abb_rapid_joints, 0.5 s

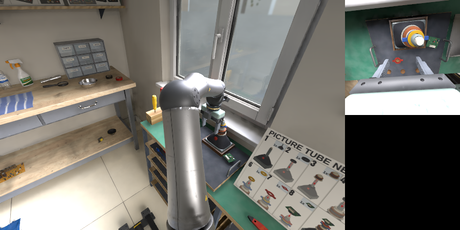R joints 23 37 -43 86 26 67 19, 392 -445 154, 0 -1 -100, -100 0 0, 74. Torso joints 432. Camera 3 96 681, 65 -50 -57, -61 -80 0
MoveAbsJ [23.1,37.5,-42.9,86.1,26.3,66.6,19.4], vmax, fine, tool0;
g_MoveTo 73.7;
Set_torso [431.9];

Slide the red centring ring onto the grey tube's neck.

MoveAbsJ [17.2,39.7,-41.1,95.4,30.3,56.3,20.9], vmax, fine, tool0;
